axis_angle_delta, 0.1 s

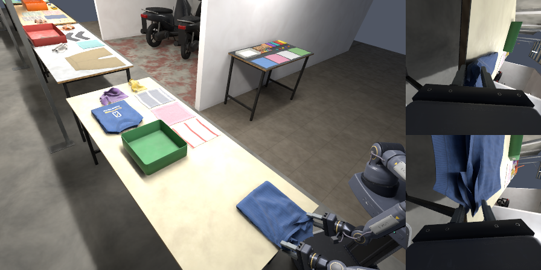R 442 -119 29, 41 -76 -50, 24 -44 87, 38. L 654 -27 29, 41 -76 -50, 24 -44 87, 35. Base. Camera 1214 269 1045, -27 -72 -64, -96 29 8

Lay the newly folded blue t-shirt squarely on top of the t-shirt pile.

right position: -0.1 0.2 -0.4; rotation: -0.12 -0.99 0.00 0.4; gripper: 3.0
left position: -0.1 0.2 -0.4; rotation: -0.12 -0.99 -0.01 0.4; gripper: 2.9
base: 0.0 0.0 0.0
